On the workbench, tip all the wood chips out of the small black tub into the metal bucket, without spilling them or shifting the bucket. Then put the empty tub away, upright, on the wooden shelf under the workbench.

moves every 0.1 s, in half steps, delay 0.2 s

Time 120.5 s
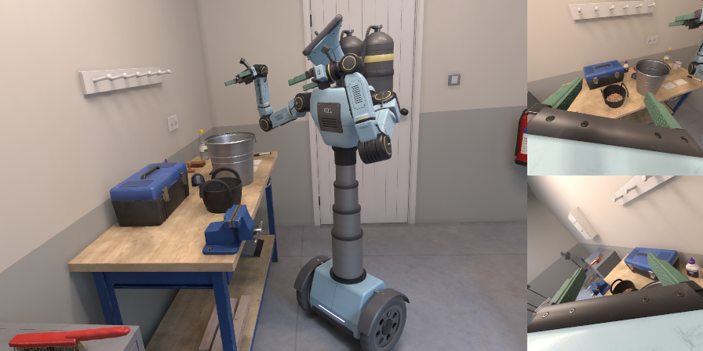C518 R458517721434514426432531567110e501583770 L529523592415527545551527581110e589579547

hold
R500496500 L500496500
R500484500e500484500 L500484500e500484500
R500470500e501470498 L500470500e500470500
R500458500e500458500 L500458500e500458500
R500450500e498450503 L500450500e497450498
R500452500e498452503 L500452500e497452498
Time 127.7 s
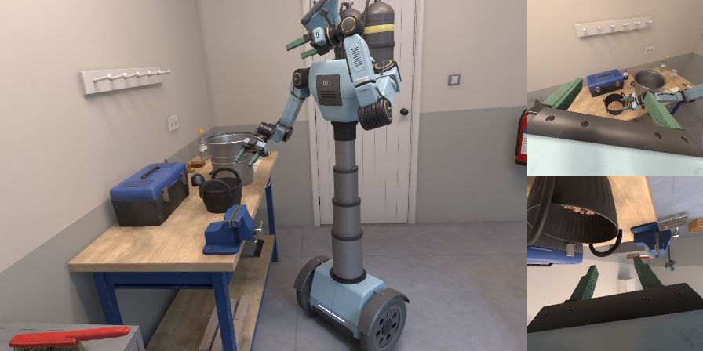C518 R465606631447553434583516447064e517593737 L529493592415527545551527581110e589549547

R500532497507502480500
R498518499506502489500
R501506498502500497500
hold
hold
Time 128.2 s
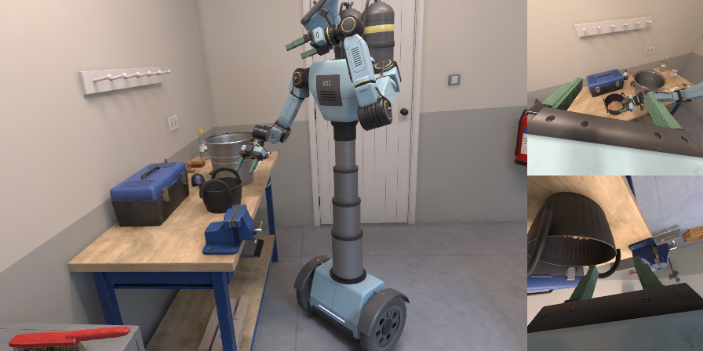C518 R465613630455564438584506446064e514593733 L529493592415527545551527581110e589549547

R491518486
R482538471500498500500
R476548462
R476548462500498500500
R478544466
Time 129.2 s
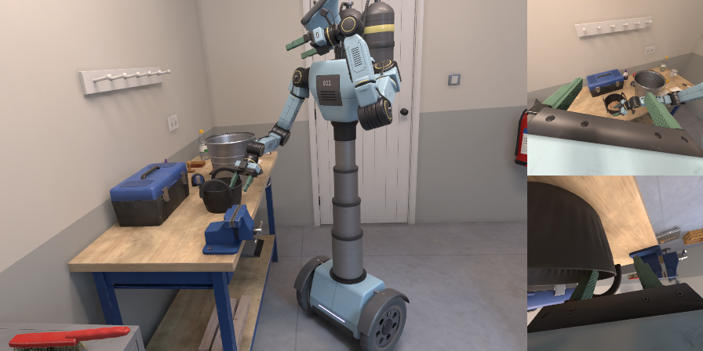C518 R456630617456564437585506447064e513594719 L529493592415527545551527581110e589549547

R493510492
hold
R500500500
R500500500500500500460
hold
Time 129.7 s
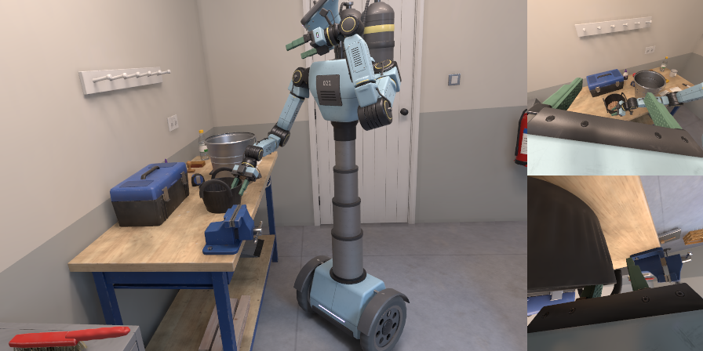C518 R455632615456564437585506448040e512594716 L529493592415527545551527581110e589549547

R500500500
hold
hold
hold
hold
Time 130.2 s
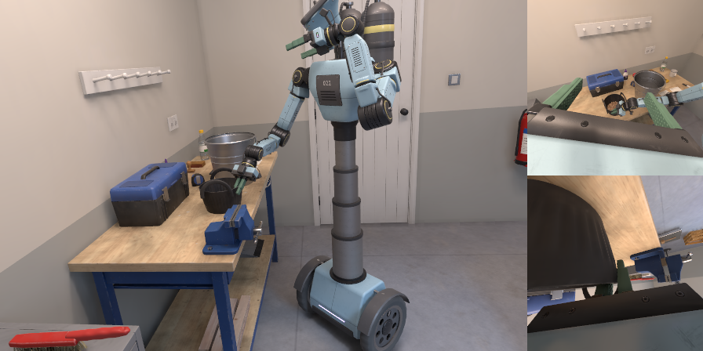C518 R454632615456564437585507447009e512594716 L529493592415527545551527581110e589549547

hold
hold
R501478498
R500454497498502499500
R495430494498508499500
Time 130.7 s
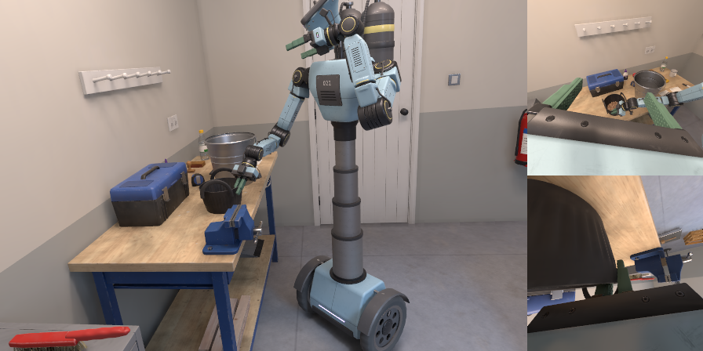C518 R455631615456564437585507448009e512594717 L529493592415527545551527581110e589549547

R493418490498512499500
R488402486497518500500e485492471
R484392485497524500500
R478388486496528499500
R475390486494530498500
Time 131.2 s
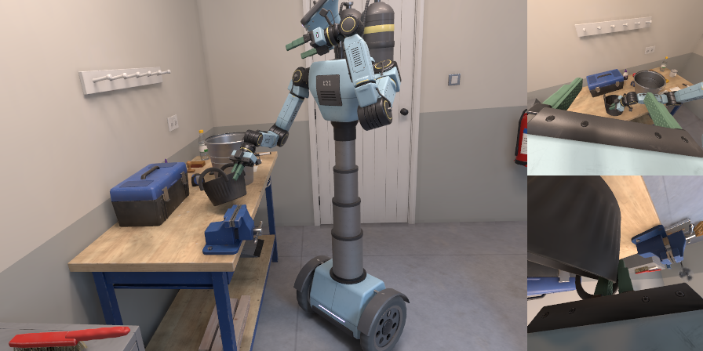C518 R452608612450565443576503436010e509593710 L529493592415527545551527581110e589549547

R470394490493532500500
R469400494491534498500
R468404503488534496500
R469408511486532495500
R470414523482530494500
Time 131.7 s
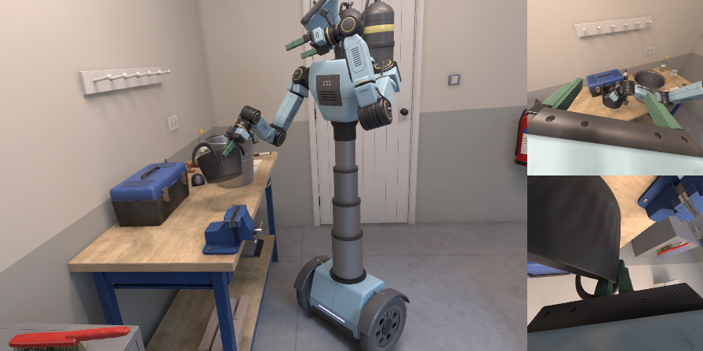C518 R445581611437564455553493415010e505587693 L529493592415527545551527581110e589549547

R474418531478528493500
R477424540475524493500
R478430546474520495500
R483442550475518496500
R488454546480514497500
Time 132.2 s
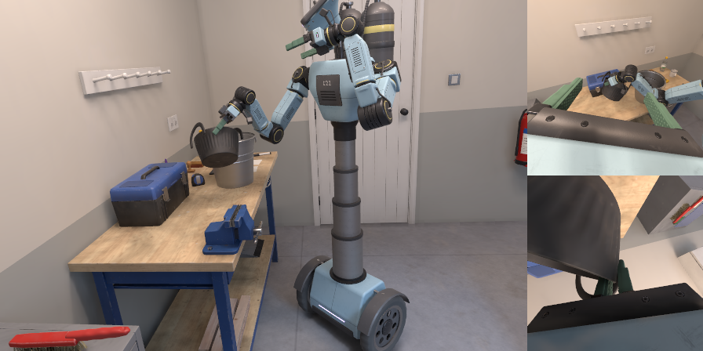C518 R438560620432560457530469410010e502583687 L529493592415527545551527581110e589549547

R494474528488508499500
hold
R500498500500500500500
R501498498
hold
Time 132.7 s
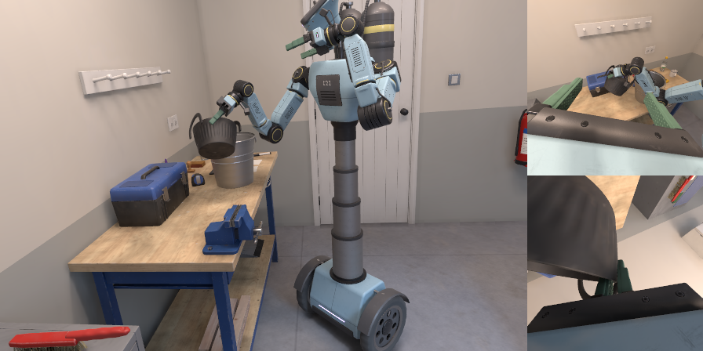C518 R436554627430556456523459412009e501583688 L529493592415527545551527581110e589549547

hold
R502498501502500501500
R501496506502502501500
R501486531500508500500
R501476558496516499500
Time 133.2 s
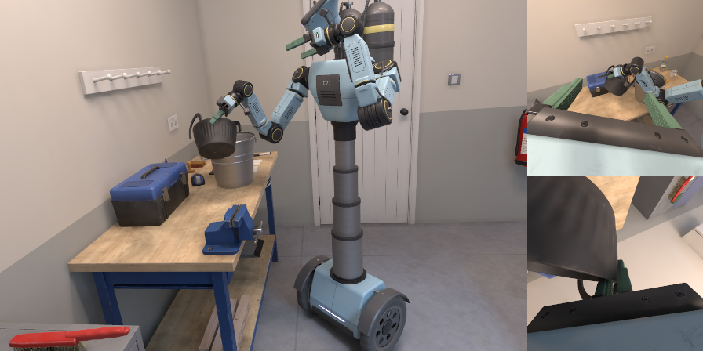C518 R436554627430556456523459411009e501583688 L529493592415527545551527581110e589549547

R500468580490520500500
R498464589487522500500e493506530
R496462592483520502500
R497462590479518501500
R496462588474516501500
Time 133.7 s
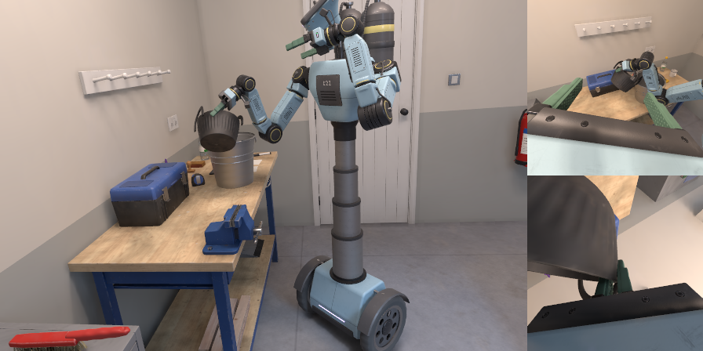C518 R436546648423553463507450414009e500584694 L529493592415527545551527581110e589549547

R496462588473514502500
R496464585472512504500
R497466580469510504500
R499470574469508504500
R500472570469508504500
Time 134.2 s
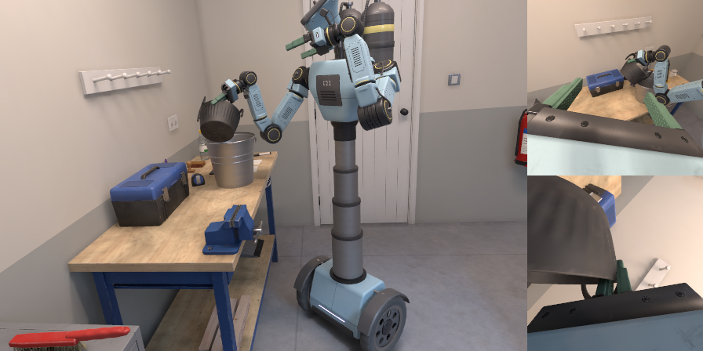C518 R435537672418541459499428430007e501586698 L529493592415527545551527581110e589549547

R499476567471506505500
R500478566471506505500
R502480564472506504500
R502482560472504504500
R502484557471504505500
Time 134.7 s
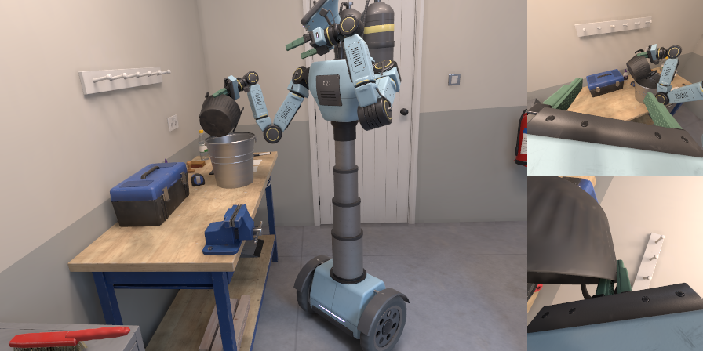C518 R435531690415525454499412453007e503588699 L529493592415527545551527581110e589549547

R503486555471504505500
R505486556472504507500
R505488556472506507500
R506490555471506505500
R507490553471504505500
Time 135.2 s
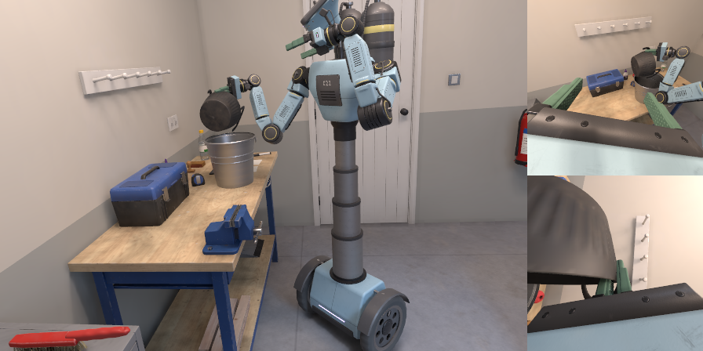C518 R436528706412508453503402478007e503588698 L529493592415527545551527581110e589549547

R509490552471504508500
R509492552471506508500
R509496552470506507500
R511496551470504507500
R513496550471506508500
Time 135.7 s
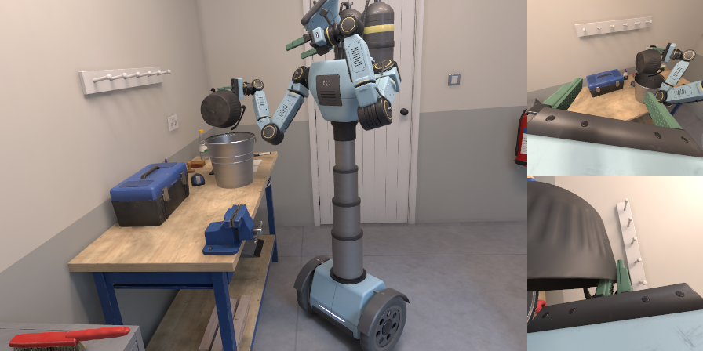C518 R439527721410491457508400504008e503587697 L529493592415527545551527581110e589549547

R513498550471506508500
R514500548471506508500
R514502548471506508500
R515502546471506508500
R517504543471506508500
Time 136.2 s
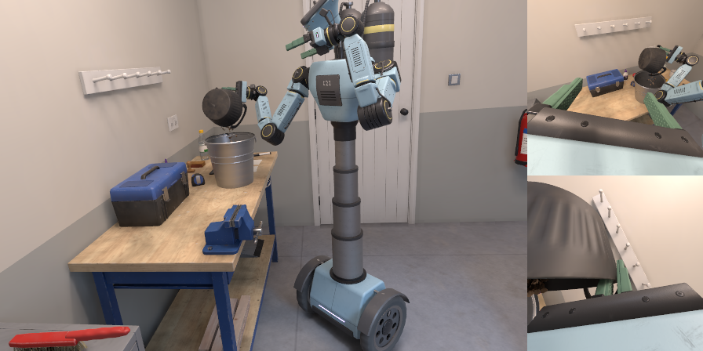C518 R442528735410474466516406529008e503587695 L529493592415527545551527581110e589549547

R517506543470508510500e495492476
R517508540472508511500e495490474
R518508539472506511500e498492476
R519510537472506511500e500492480
R521512536473506509500e500492477
